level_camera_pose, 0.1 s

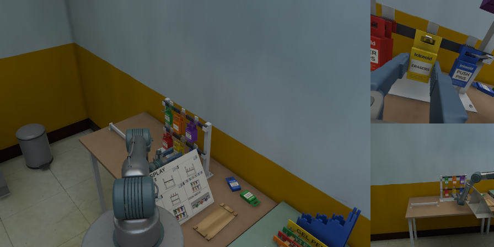R -25 1133 1415, 76 -1 65, 65 0 -76, 49. Base. Camera 1240, 0 55 84, 100 -1 0
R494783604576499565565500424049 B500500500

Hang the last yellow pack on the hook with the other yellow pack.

R494784604576499565565500424045
